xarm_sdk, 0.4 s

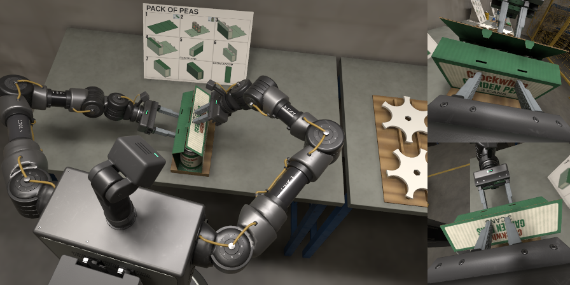R 535 -40 1052, -12 70 -71, 99 17 0, 27. L 521 43 983, 16 -93 -34, -99 -17 0, 73. Base. Camera -238 -262 2227, 50 10 -86, 27 -96 4
right.set_servo_cartesian([535.2, -40.0, 1051.7, -179.8, -45.0, 99.4])
right.set_gripper_position(211)
left.set_servo_cartesian([521.3, 43.5, 983.1, 179.9, -70.0, -80.2])
left.set_gripper_position(564)
base.move(0.0, 0.0, 0.0)

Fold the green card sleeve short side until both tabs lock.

right.set_servo_cartesian([532.7, -27.5, 1032.8, -179.8, -45.1, 99.4])
right.set_gripper_position(212)
left.set_servo_cartesian([522.6, 38.9, 984.3, 179.9, -70.1, -80.2])
